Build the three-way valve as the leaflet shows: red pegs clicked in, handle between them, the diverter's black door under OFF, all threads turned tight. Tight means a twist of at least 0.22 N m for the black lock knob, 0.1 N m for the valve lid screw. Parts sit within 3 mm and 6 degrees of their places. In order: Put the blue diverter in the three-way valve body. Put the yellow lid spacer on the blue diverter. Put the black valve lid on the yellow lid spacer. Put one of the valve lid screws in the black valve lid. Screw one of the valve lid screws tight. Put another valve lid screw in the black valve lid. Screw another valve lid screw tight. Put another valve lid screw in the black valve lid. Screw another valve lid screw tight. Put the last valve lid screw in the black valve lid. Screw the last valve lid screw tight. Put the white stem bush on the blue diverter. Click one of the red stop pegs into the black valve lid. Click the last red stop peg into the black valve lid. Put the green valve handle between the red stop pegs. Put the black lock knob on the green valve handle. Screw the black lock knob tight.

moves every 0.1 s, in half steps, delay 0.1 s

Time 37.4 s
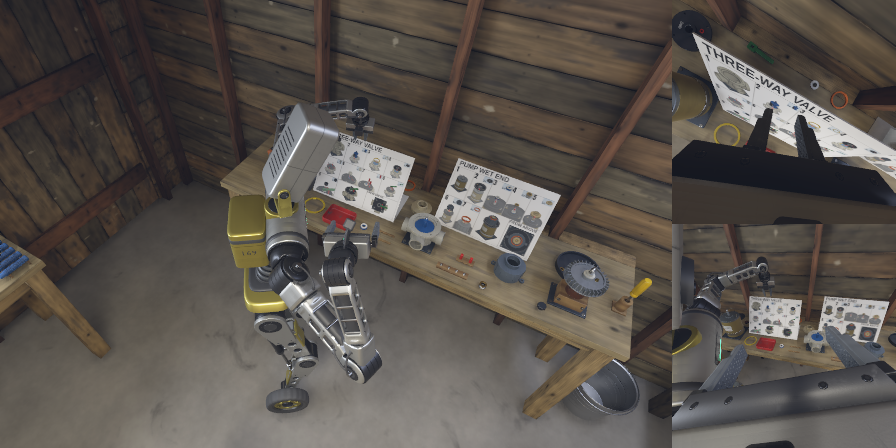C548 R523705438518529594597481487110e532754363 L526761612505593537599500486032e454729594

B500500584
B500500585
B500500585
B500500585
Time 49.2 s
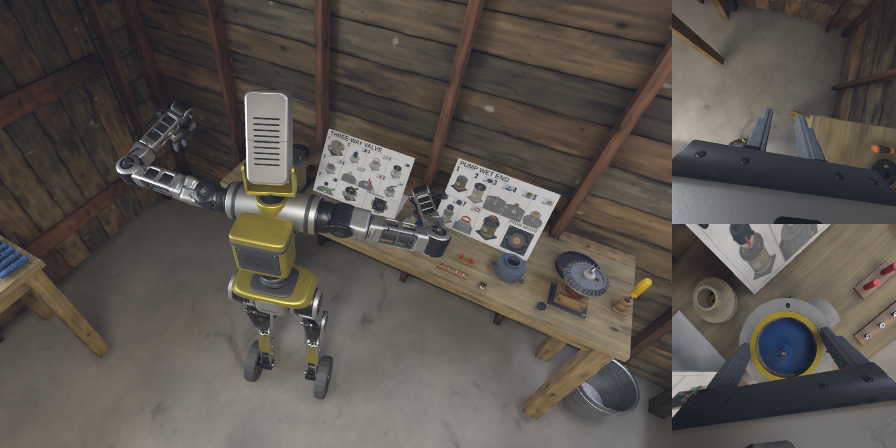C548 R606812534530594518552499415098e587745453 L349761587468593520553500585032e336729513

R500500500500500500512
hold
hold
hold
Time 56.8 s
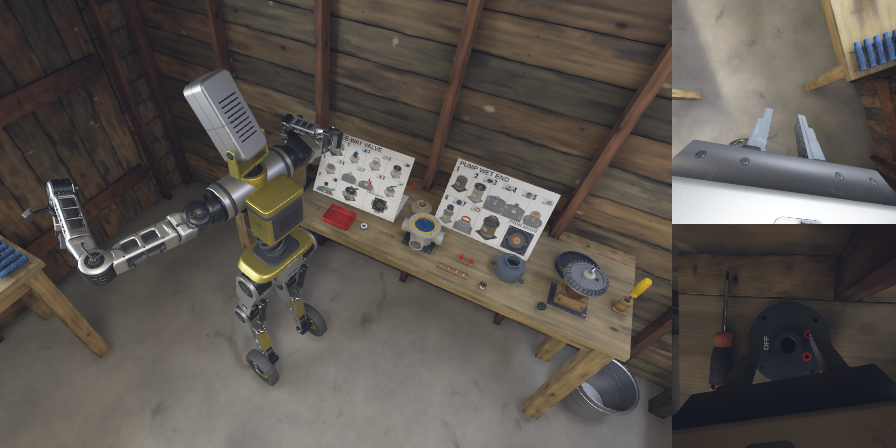C548 R459826677508593537598500478068e506761607 L287761458468593481449500586032e346729413

hold
R502514498500502500500
R505528495
R503530494
R500522498
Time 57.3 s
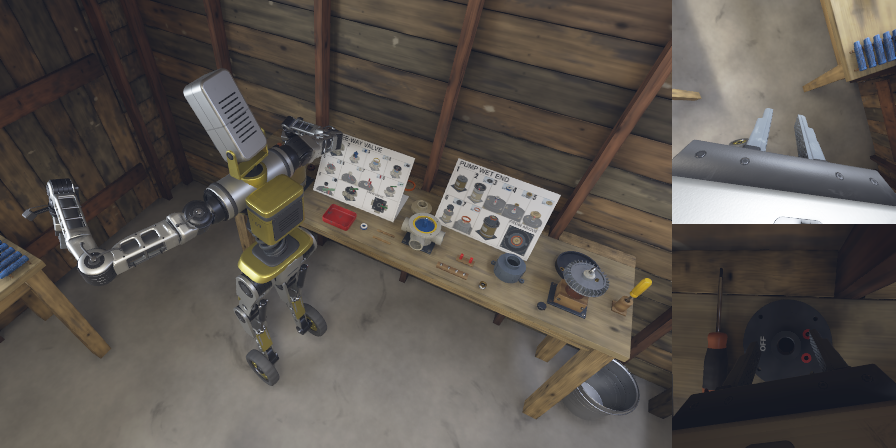C548 R460830676509593537597500477068e505763607 L287761458468593481449500586032e346729413

R498512500
R500504500
hold
R500500500500500500460
R500500500500500500460
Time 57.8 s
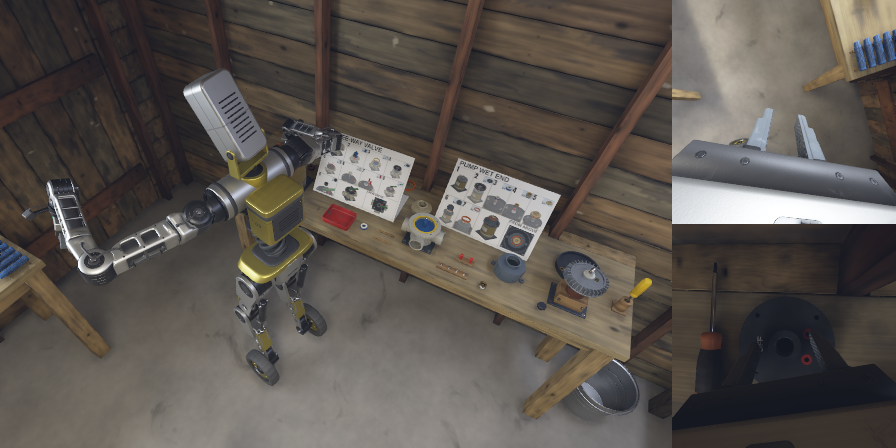C548 R460832676509593537597500477068e505764607 L287761458468593481449500586032e346729413

R500500500500500500460
R500500500500500500460
R500500500500500500490
R500500500500500500490
R500500500500500500490
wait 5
R500480500500498500500
R498454500500492500500
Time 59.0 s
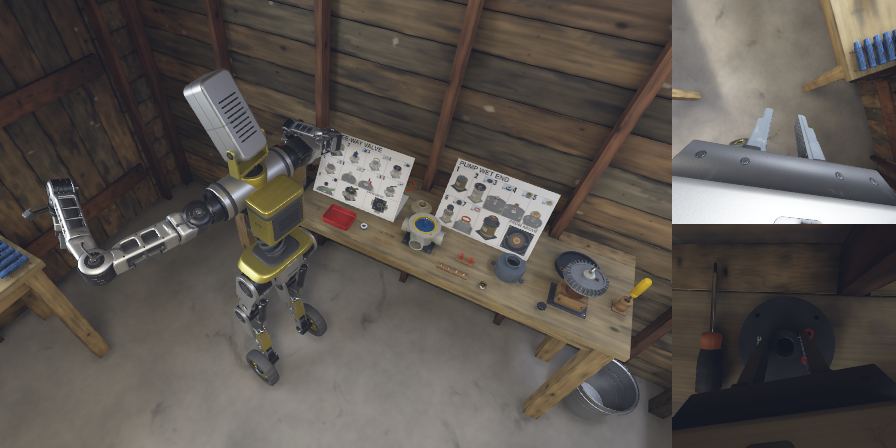C548 R460832676509593537597500477043e505763607 L287761458468593481449500586032e346729413

R494426497500480500500
R489406492500468500500
R483392485500460500500
R476388475498456500500
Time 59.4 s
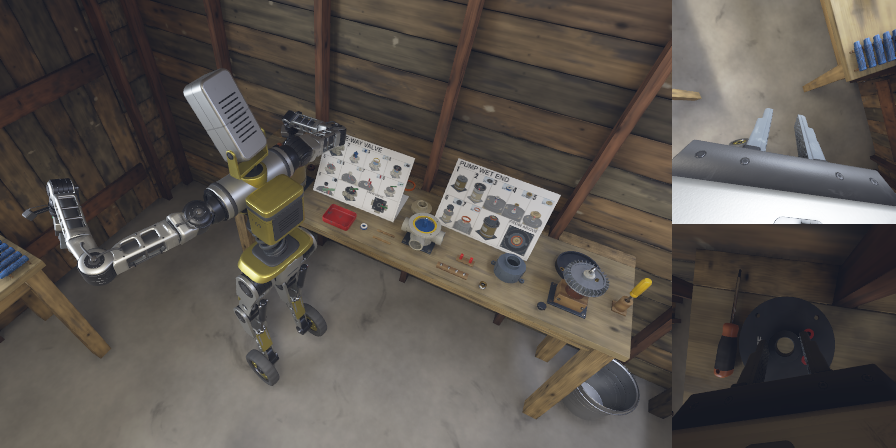C548 R458814675502592538600500495043e512751608 L287761458468593481449500586032e346729413

R468392465498454500500
R459394458500456500500
R453402448500456502500
R446408441500454502500
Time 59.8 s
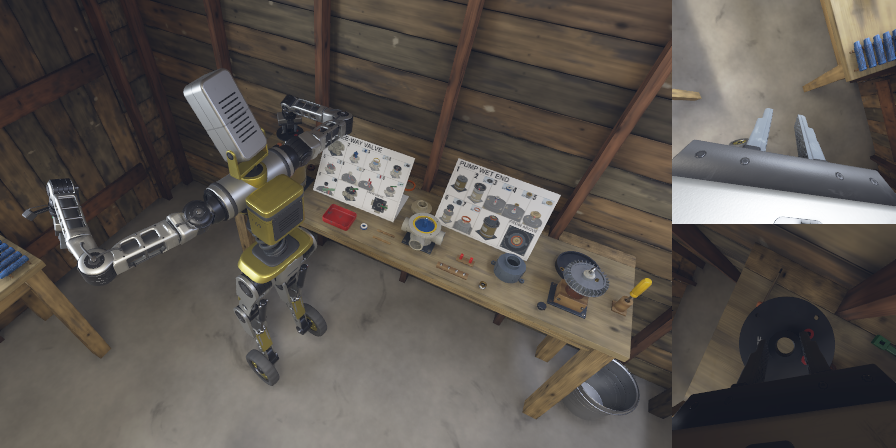C548 R451791667490592537596500528043e517738607 L287761458468593481449500586032e346729413

R441414434500454500500
R438422427498456500500
R433432422498456500500
R430440420500456502500
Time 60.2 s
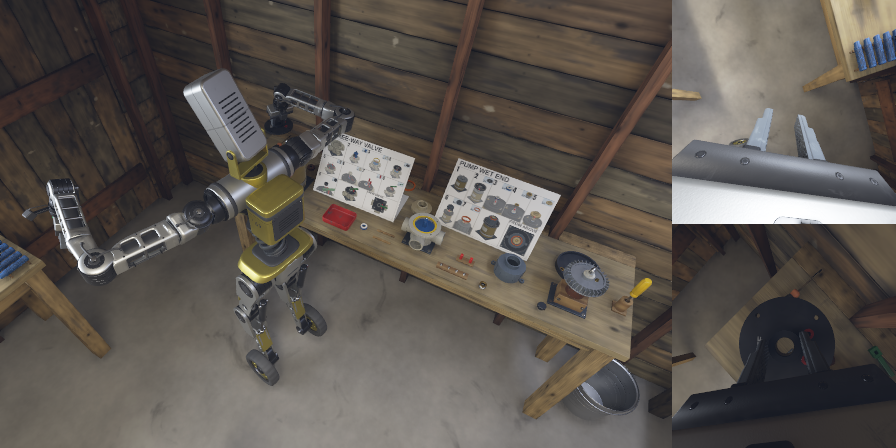C548 R438773652478593531581500558043e513741609 L287761458468593481449500586032e346729413

R426448415500456502500
R427456413500456500500
R430468418500458500500e434524524
R438480427498464500500e445506520
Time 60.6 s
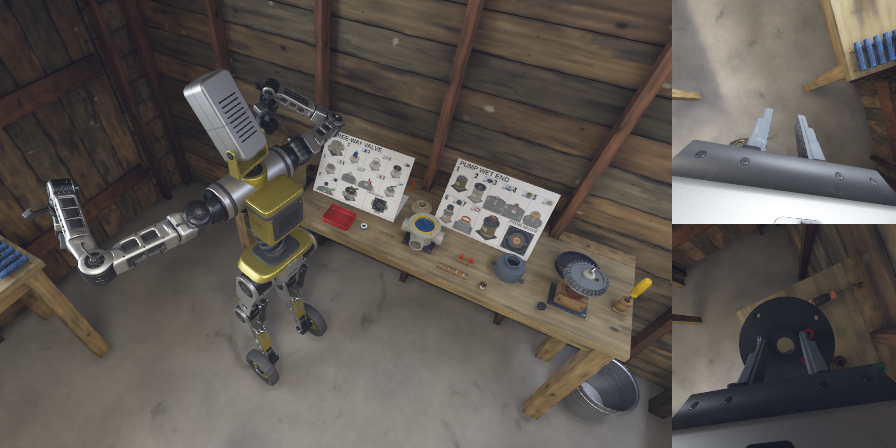C548 R422763634469593522558499582043e500749615 L287761458468593481449500586032e346729413

R455488447498474500500e465498514
R472494466500484502500e478488508
R485498483500492502500e495492503
hold
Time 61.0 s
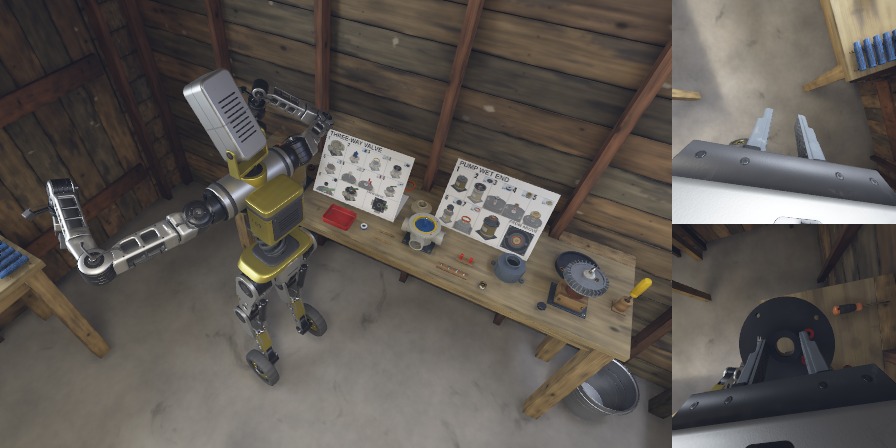C548 R414761624466593516543500590043e494747617 L287761458468593481449500586032e346729413

hold
hold
B499500500
B492500500
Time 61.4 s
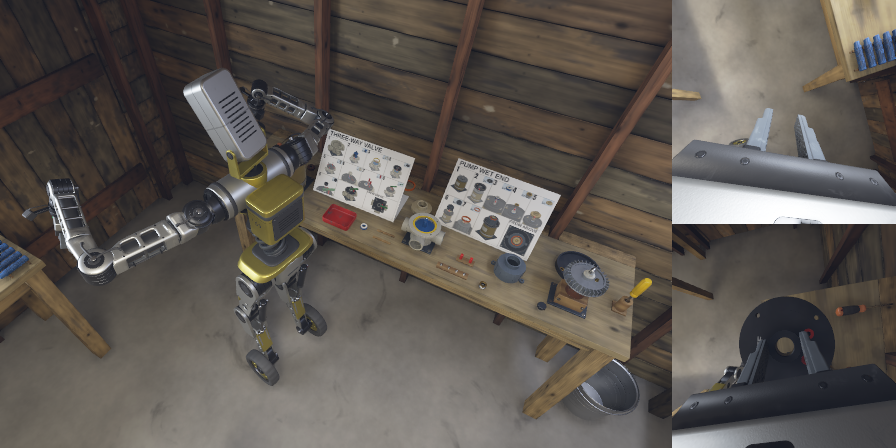C548 R414761624466593516543500590043e494747617 L287761458468593481449500586032e346729412

B480500500
B465500500
B453500500
B445500500
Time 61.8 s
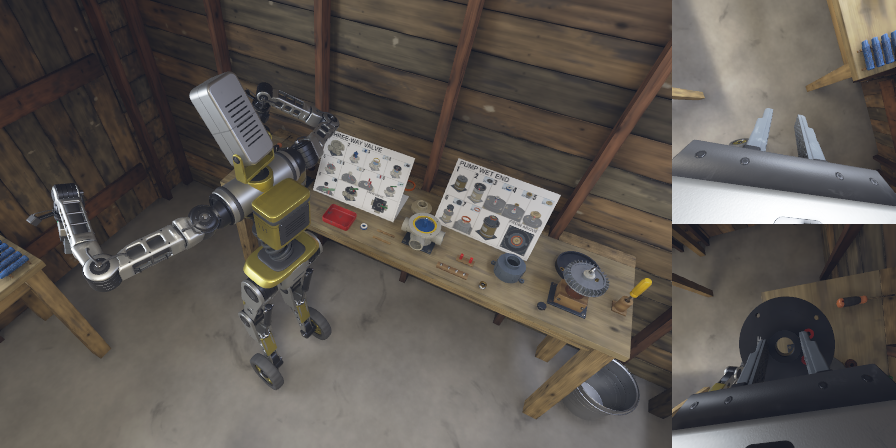C548 R424761615466593516543500590043e504747608 L297761449468593481449500586032e356729404

B441500501
B440500501
B443500500
B451500500
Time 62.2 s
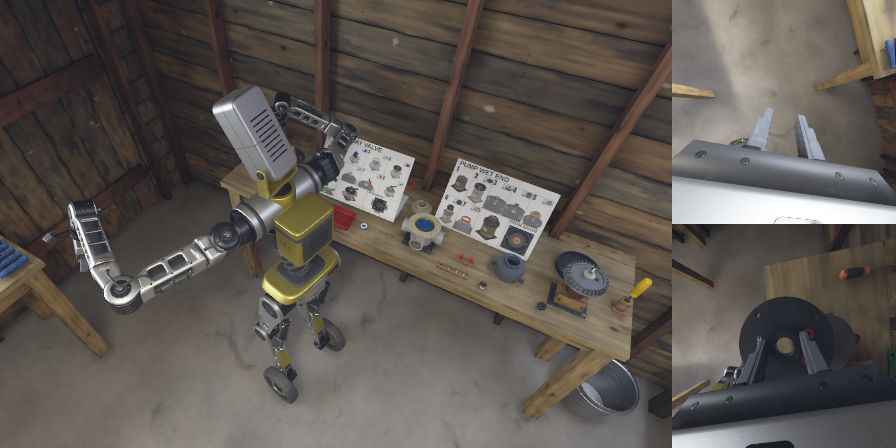C548 R443761598466593516543500591043e524747591 L317761432468593481449500586032e375729386

B462500500
B476500500
B490500500
B499500497
